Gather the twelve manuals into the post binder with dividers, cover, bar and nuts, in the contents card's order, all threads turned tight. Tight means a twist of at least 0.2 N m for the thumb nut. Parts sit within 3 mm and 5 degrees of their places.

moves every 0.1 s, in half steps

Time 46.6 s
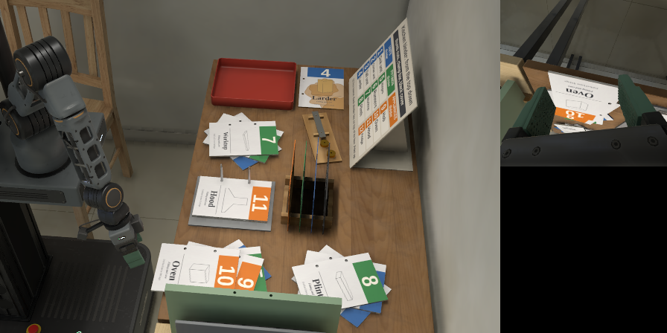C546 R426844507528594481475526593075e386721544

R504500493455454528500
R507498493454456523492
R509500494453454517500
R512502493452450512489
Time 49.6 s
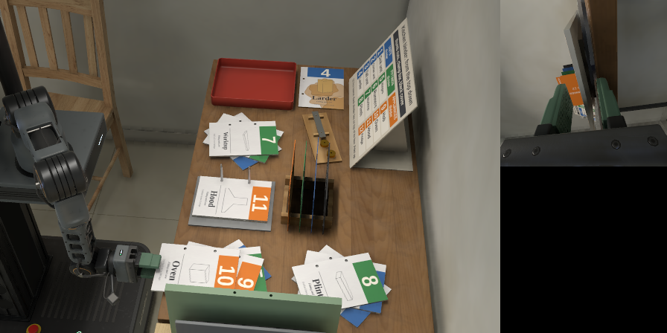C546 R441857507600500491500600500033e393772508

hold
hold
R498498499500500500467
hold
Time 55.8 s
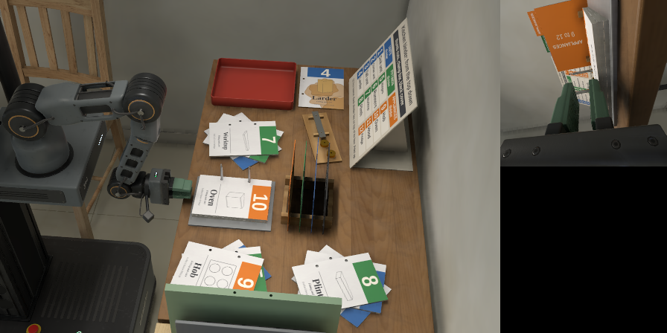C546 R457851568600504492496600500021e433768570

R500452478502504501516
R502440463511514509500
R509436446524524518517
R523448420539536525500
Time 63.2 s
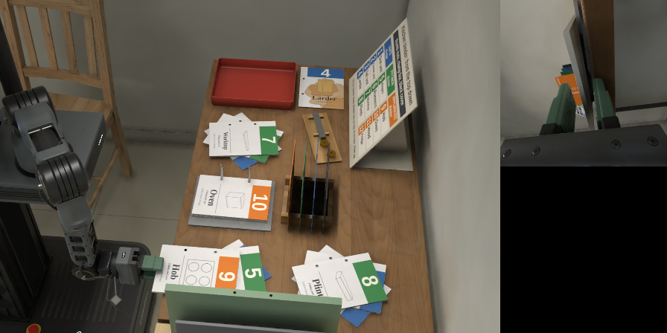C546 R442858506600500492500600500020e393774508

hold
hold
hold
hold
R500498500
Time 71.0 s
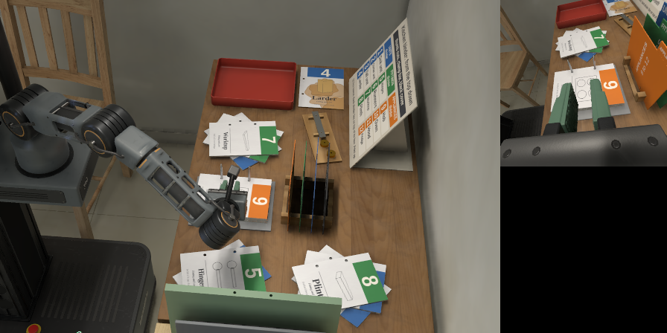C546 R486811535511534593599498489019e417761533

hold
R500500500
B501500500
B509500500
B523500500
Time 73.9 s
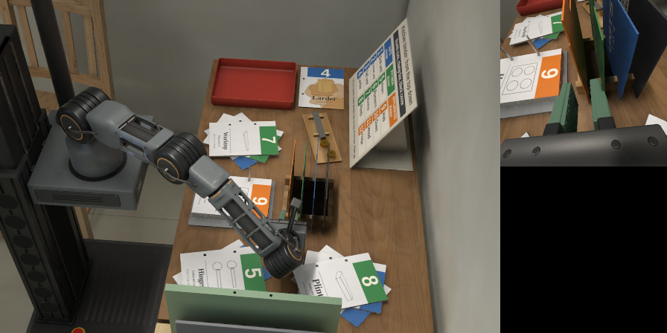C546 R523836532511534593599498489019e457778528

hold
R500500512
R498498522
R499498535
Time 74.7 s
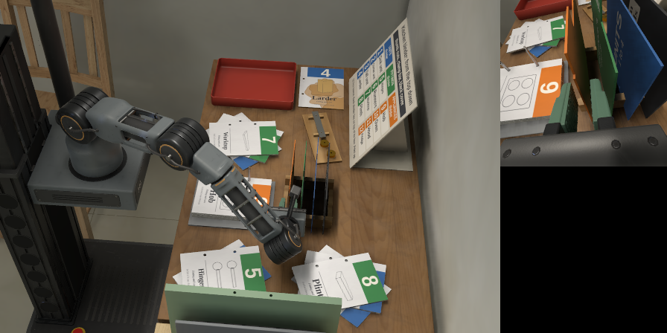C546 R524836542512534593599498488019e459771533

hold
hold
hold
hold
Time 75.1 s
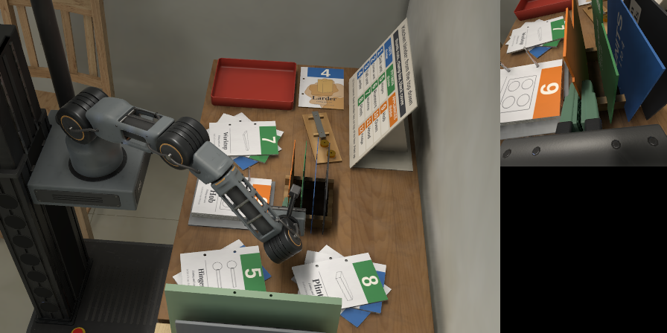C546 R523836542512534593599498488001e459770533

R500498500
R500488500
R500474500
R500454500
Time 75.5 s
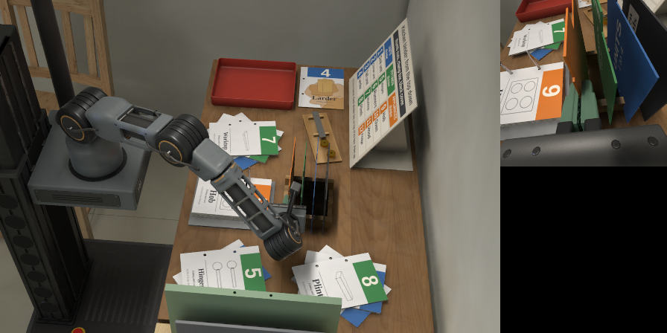C546 R523832542512534593599498488001e459768533

R496438502503502502500
R480430509517506514500
R465436520533514526500
R468454539547524535500
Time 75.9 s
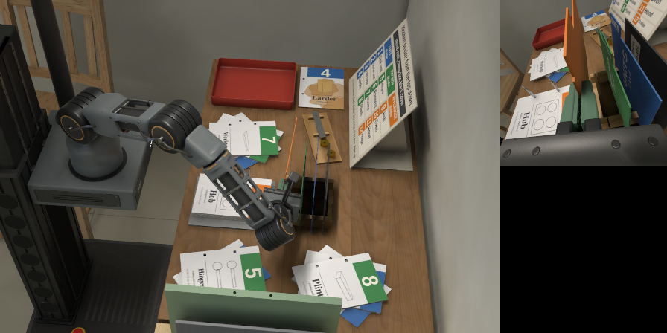C546 R519818546516520597597513481001e455758534

R480472556553530539500
R494486561555534540500
R502492556552538541500
R504494545548540543500
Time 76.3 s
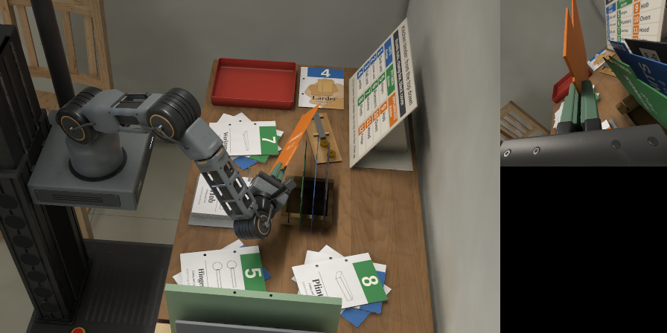C546 R518815558540491591581551470001e455752537

R504496538547538542500
R503498528538534534500
R501500520529528528500
R500498512520518520500
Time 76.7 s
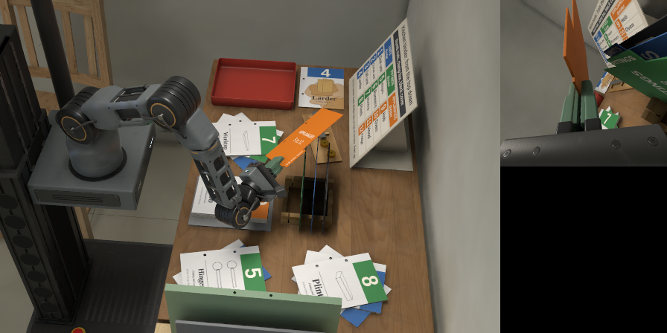C546 R518815564563482575558576470001e455748542

R500498507512510510500
R501498503507504504500
hold
R500500500
hold
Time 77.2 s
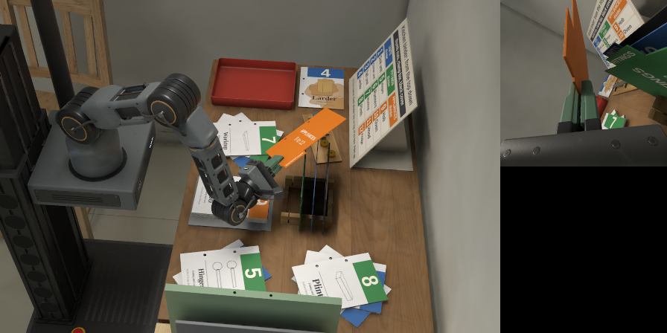C546 R518815564566481572554579472001e455747543

hold
B492500499
B478500497
B462500496
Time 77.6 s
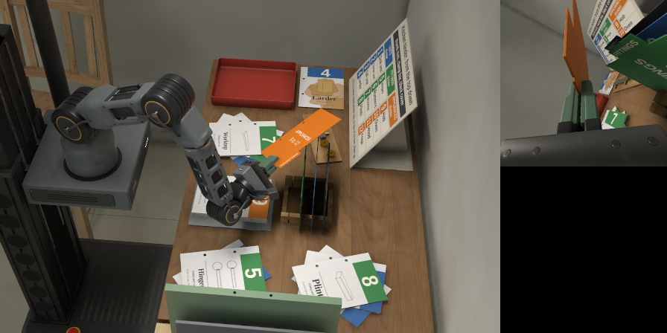C546 R513815564566481572554579471001e451747543

B450500494
B445500493
B444500492
B450500493
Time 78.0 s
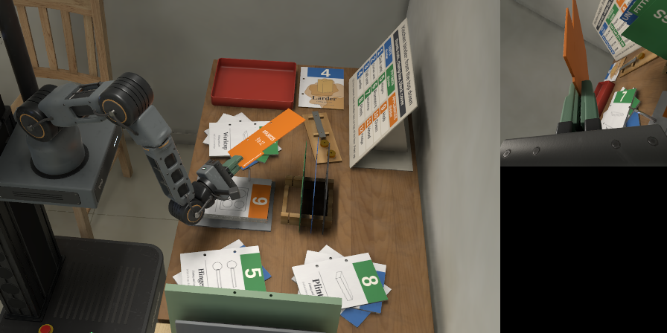C546 R489815564568481571554579470001e428747544

B459500495
B472500497
hold
hold
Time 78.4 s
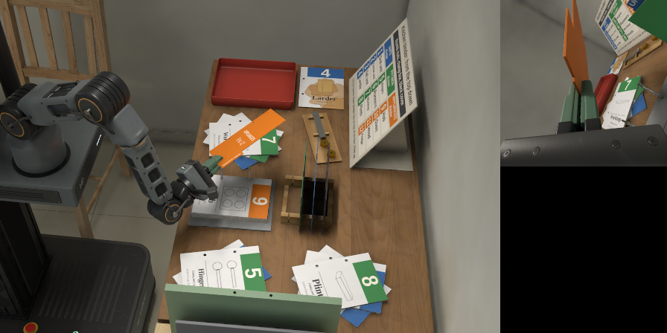C546 R479814563569481570553579470001e415747545

hold
hold
hold
hold
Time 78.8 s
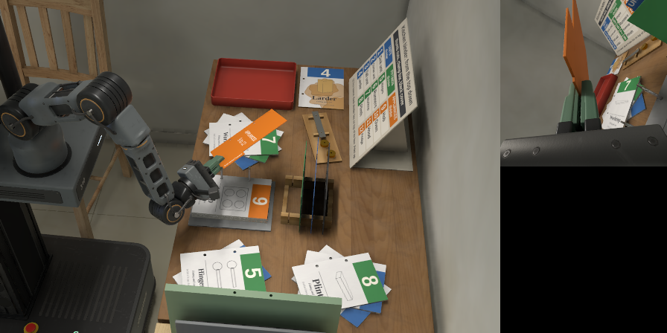C546 R479815564568481570553579470001e415747545

R496504500505504503500
R490510501509508508500
R483520501515516517500
R475530498524524525500
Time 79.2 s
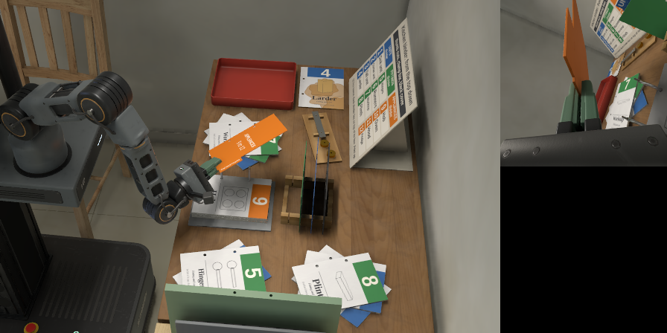C546 R477818564576482562543586473001e415747545

R462540497533532533500
R452548497539538539500
R449550498538540541500
R452548497535538537500
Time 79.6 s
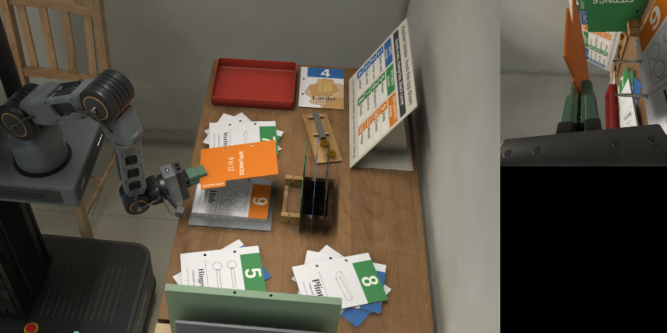C546 R467828563593493535511599491001e416747547

R463546498526526526500
R478544498514516516500
R491538499
R497530501502502501500
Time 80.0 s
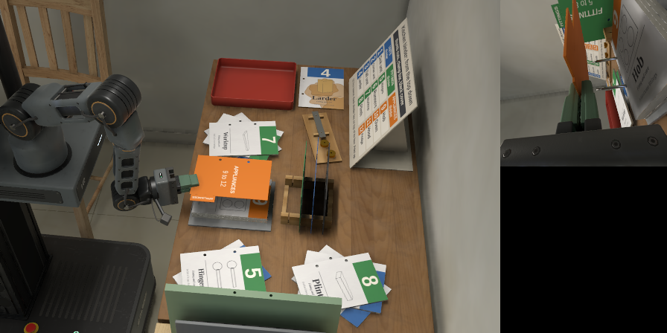C546 R463837563597500524500600500001e420751548

R500516500
hold
R500500500
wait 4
R498498499
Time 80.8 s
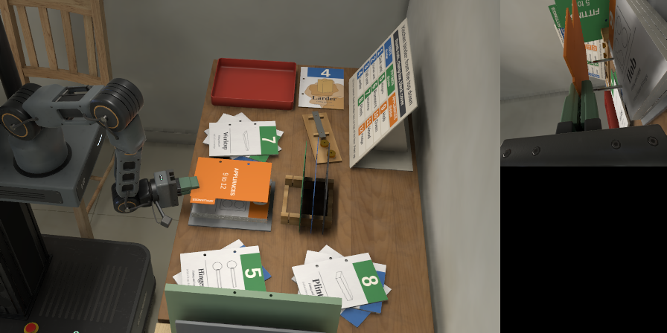C546 R463838563597500524500600500001e421754548

hold
hold
hold
R504506498500498500500
R507512497
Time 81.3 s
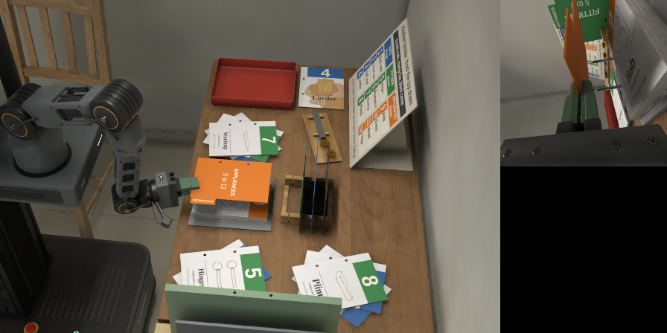C546 R463839562597500525500600500001e421754547

R505518496
R501522498
R500522500
R500518500
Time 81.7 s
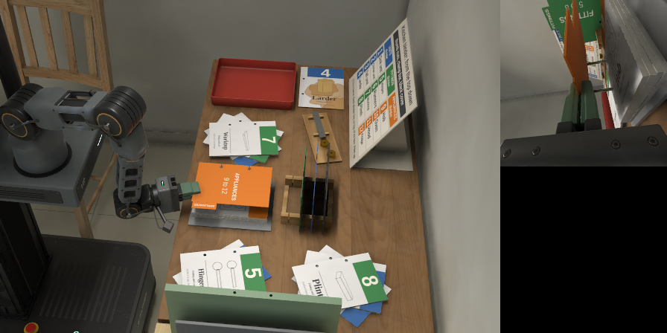C546 R463843562597500525500600500001e422758546

R500510500
hold
hold
R500510500501500503500
R500520500500500507500
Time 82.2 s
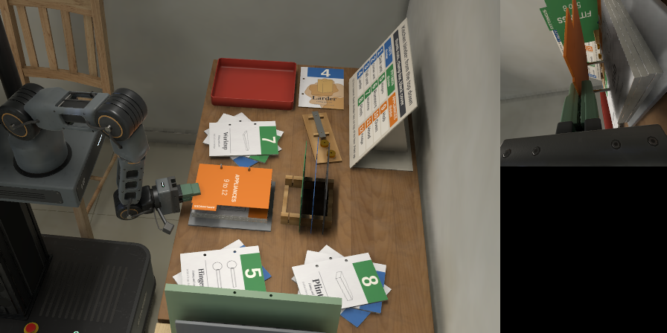C546 R463845562597500525500600500001e423760546

R500530500501500510500
R500532500502500511515
R500518500502500508500
R500500500
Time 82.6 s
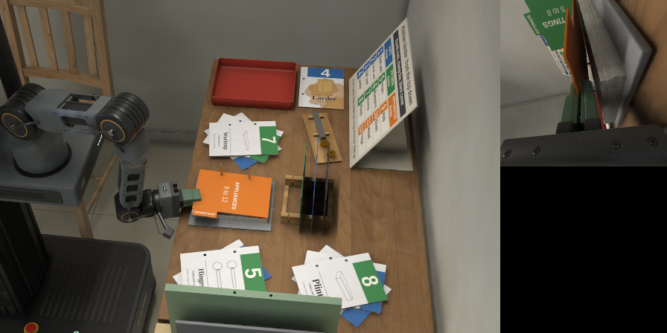C546 R463850562597507525492600501001e423762546

hold
hold
R494500501
R487500501
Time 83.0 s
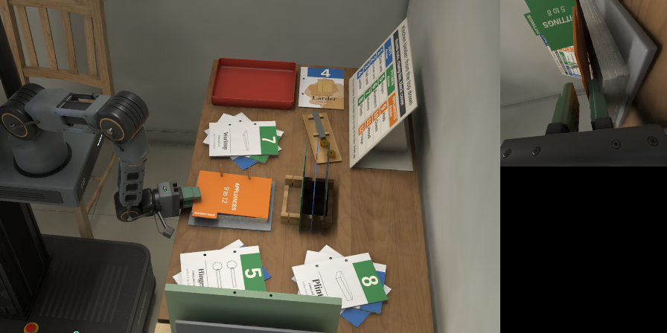C546 R463850562597507525492600501016e423762546

R475500503
R465500503
R463498502
R473498502500498500503
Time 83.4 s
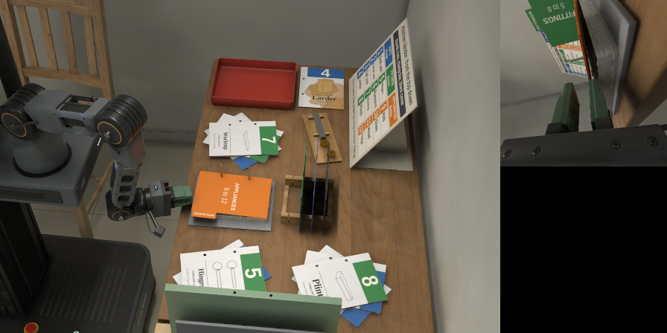C546 R456850562597507525492600501016e422763543

R487494499
R496486495500500500509
R501472487
R502460478496504502512
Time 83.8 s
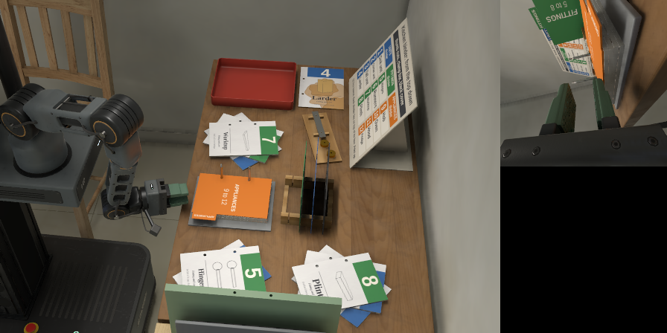C546 R455847561596508525492600501025e420759541

R509450463489514510500
R516448449483526522516
R533460431483536537500
R547474409488546547520
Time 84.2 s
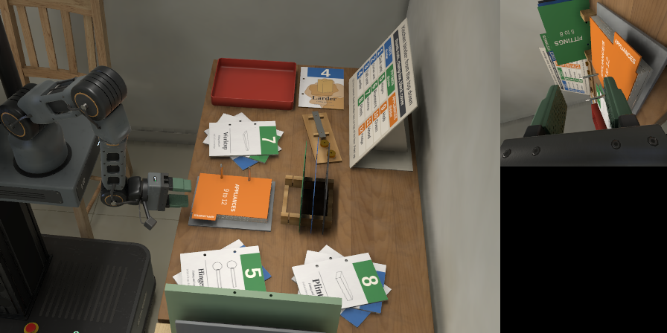C546 R459837550597524508476597493050e411740546

R556486398501554550500
R558494399515560547518
R556498410527560539500
R554498416534560532516
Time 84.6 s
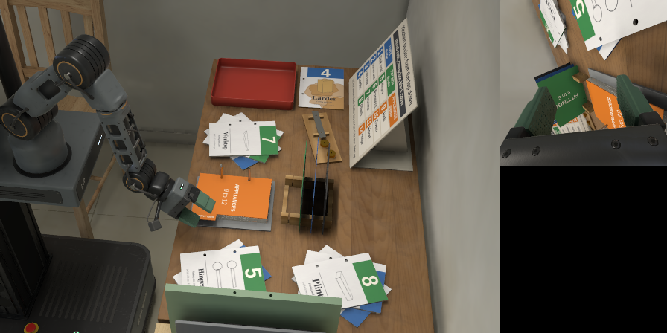C546 R471835530579556475447583517077e404728555

R555502426542558527500
R556506439546554520508
R544508462537538512500
R529506481525522506500
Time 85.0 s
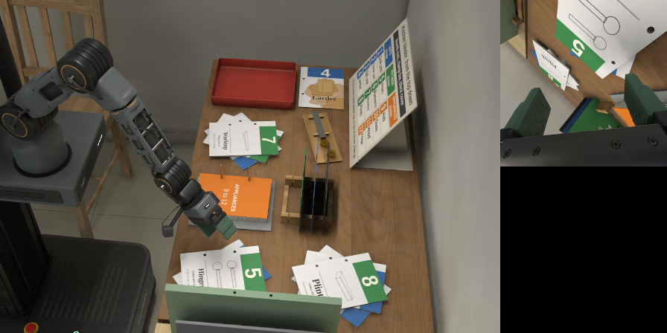C546 R481836517559575470450563559093e406730553

R519506489518514505500
R519506489517514504500
R520508487517514504500
R523506491518512502500
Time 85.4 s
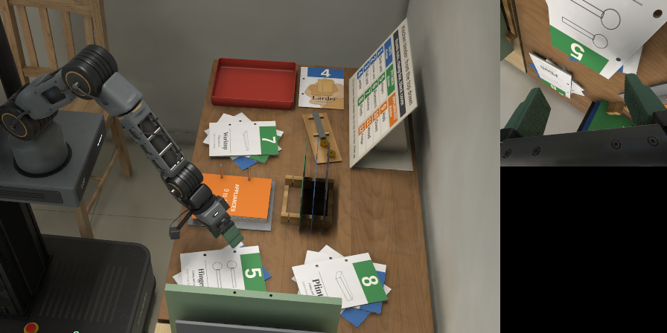C546 R486837514553581474455553572093e408734552

R531510489528516501500
R554518483550526504500
R573524478565532502500
R572522480563528498500
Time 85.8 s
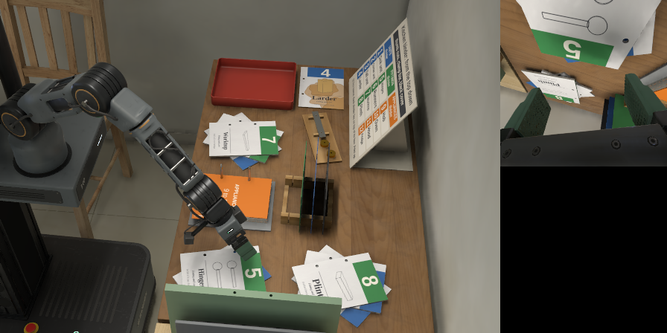C546 R496841511548587493469525592093e414744546

R560516484553520496500
R545510486532510495500
R531508489515504495500
R515504495
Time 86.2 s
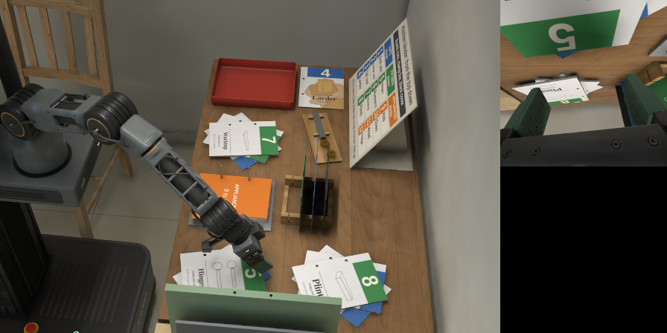C546 R506844508551585512478500598093e418758540

hold
hold
hold
B502500500
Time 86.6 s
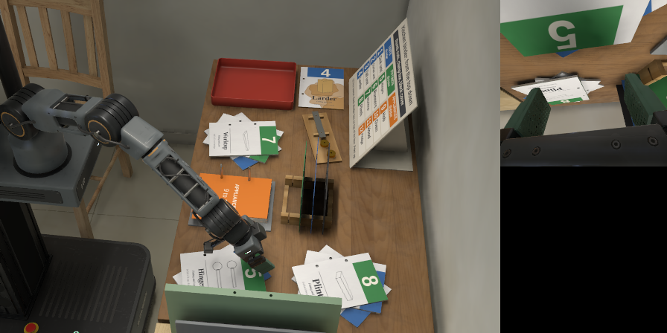C546 R507844508551585512478500598093e419758539

B509500500
B520500500
B533500500
B544500501
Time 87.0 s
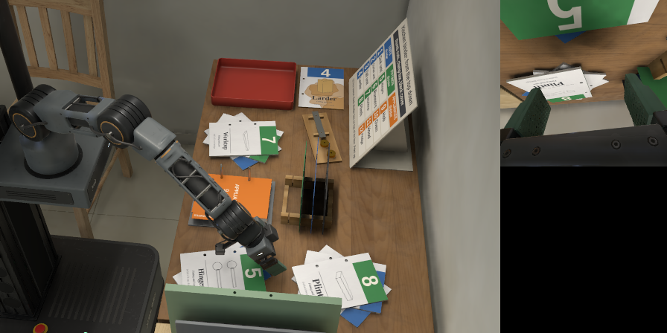C546 R517844506551585511479500598093e426758538

B553500502
B560500502
B564500501
B565500501
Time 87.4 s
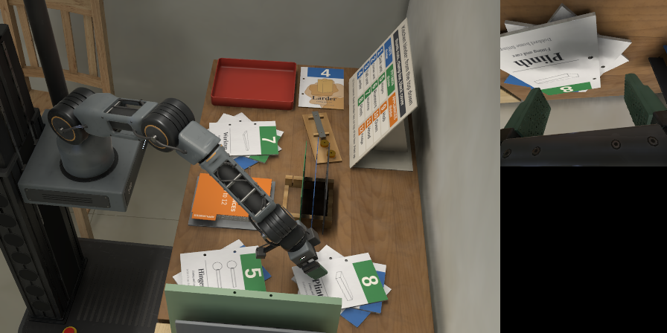C546 R543844503551585511479500598093e451758536

B564500500
B562500500
R500502500 B554500500
B547500500
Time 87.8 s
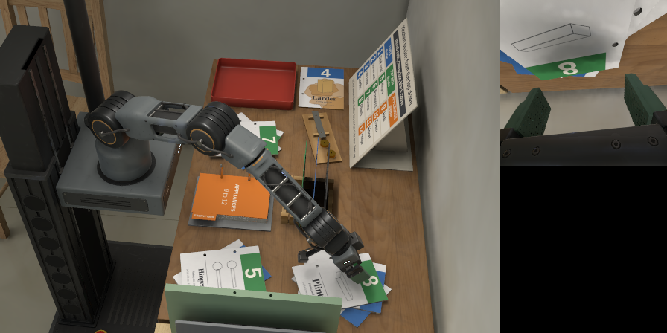C546 R568844501551585511478500598093e477758533

B536500500
B525500500
B512500500
hold
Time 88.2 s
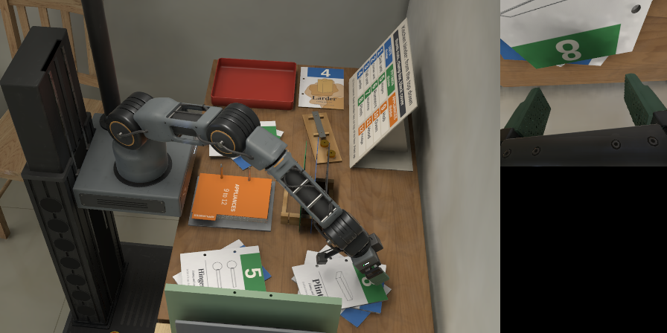C546 R577844500551585512478500598093e488758532

hold
hold
hold
hold
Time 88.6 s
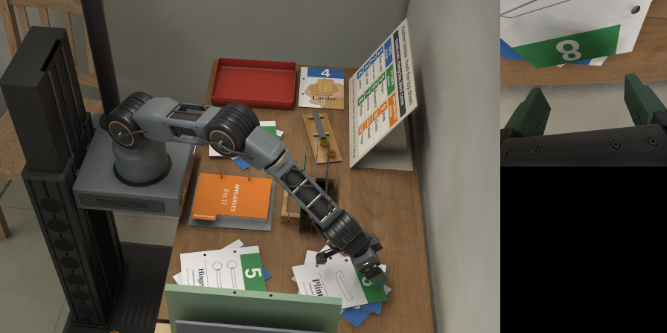C546 R576844500551585511478500598093e488758532

R508506503499500502500 B500500500
R520516506500500504500
R538532511498498506500
R552542512497498508500
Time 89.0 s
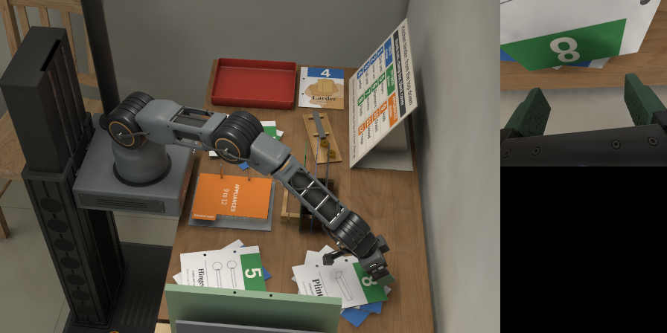C546 R582849501548587511477500597093e491765532

R545548512498500506500
R528546508500500504500
R503530499
R484516492500502500500
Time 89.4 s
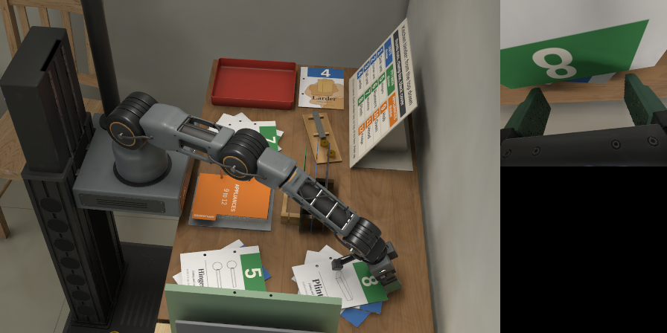C546 R586857502545588511477500597093e495780533

R464502479498516499500
R451502469500528500500
R445500464500534500500
R442500465500534500500
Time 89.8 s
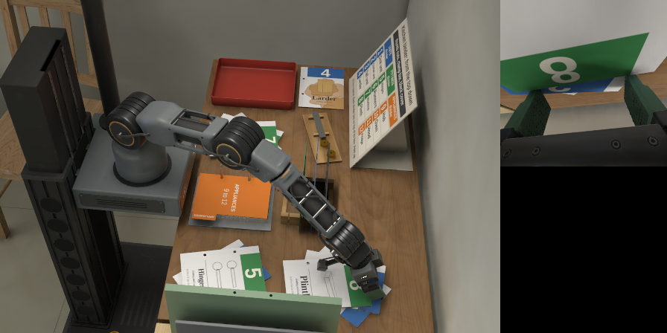C546 R576857496547588501497500600093e492768531

R434500474499528502500
R428500487501520503500
R417500499
R409500508500502500500
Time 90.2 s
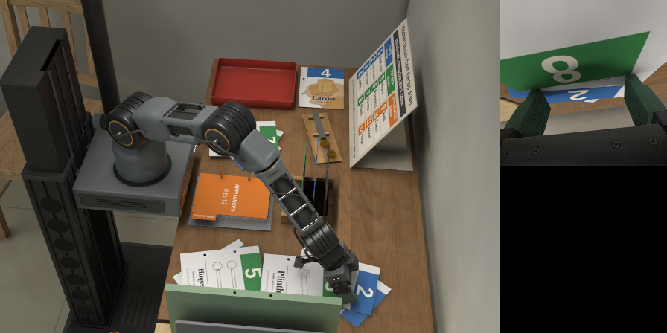C546 R560857494547588496509500600093e486756530

R406502513500500500500
R408502514
R406502513
R406500513
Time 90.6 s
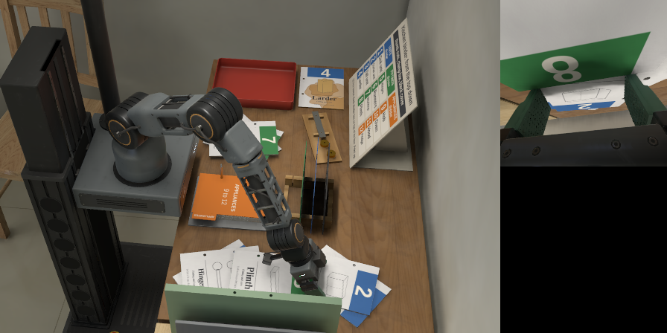C546 R540857496547588495510500600093e479745529

R406500513
R409500512
R407502511
R407502511500500500500
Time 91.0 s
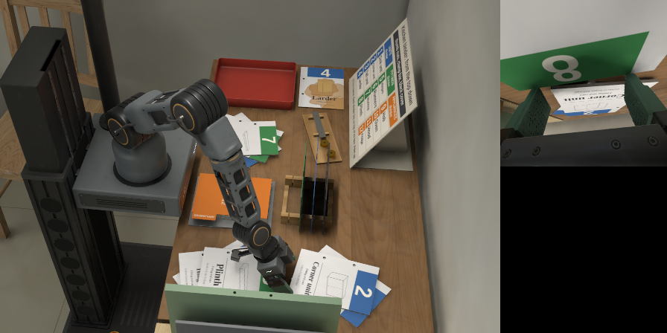C546 R520857499546588496510500600093e470737527

R407502511
R409500512
R411502512
R420502513
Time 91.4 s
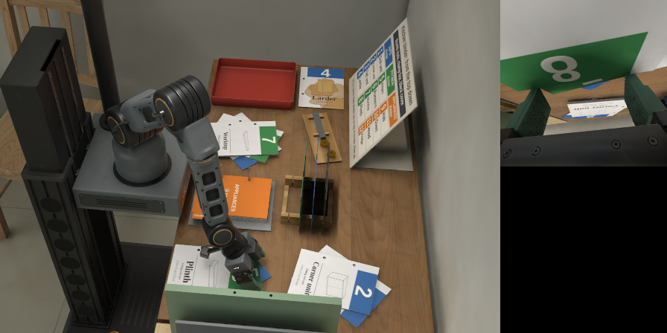C546 R501857501547588495510500600093e462732525

R442502508
R463498505
R484490502
R497478501
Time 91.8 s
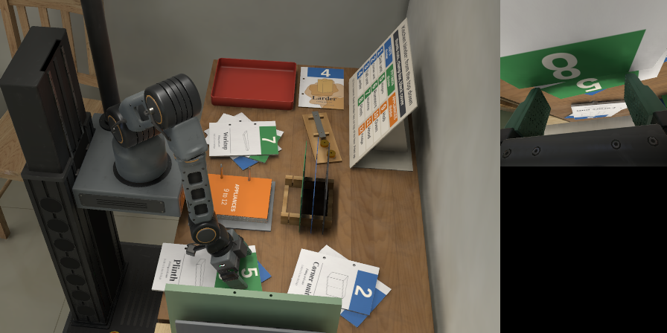C546 R494855502547588496510500600093e457730524

R504460500
R506446499
R503452499
R503468499
